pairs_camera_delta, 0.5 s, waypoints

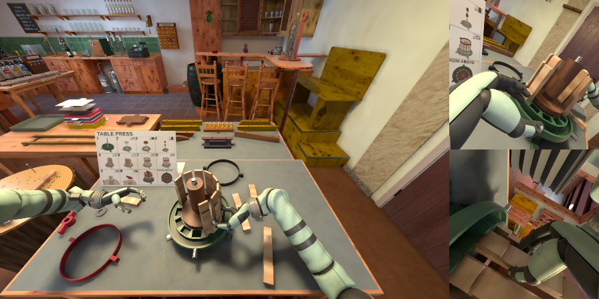R -24 228 522, -82 0 57, -49 52 -70, 25, tips 12 18 104, 19 55 105, 6 56 105. L -321 198 541, 85 47 -24, -49 53 -69, 42, tips 13 -12 104, 20 -66 105, 5 -67 106. Base. Head 0 32. Camera 631, 0 -79 -62

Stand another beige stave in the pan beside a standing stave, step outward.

R: position x=+5 y=+9 z=+4 grip=+6 thumb thumb_x=+0 thumb_y=-4 thumb_z=+0 index index_x=+0 index_y=+3 index_z=+0 middle middle_x=+0 middle_y=+4 middle_z=+0 | L: position x=+0 y=+0 z=+0 rotation rx=+0.0 ry=+0.0 rz=+0.1 grip=+1 thumb thumb_x=+0 thumb_y=-1 thumb_z=+0 index index_x=+0 index_y=+1 index_z=+0 middle middle_x=+1 middle_y=+1 middle_z=-1 | base forward=+0 left=+0 turn_left=+0.0 | head pan=-0.2 tilt=+0.0
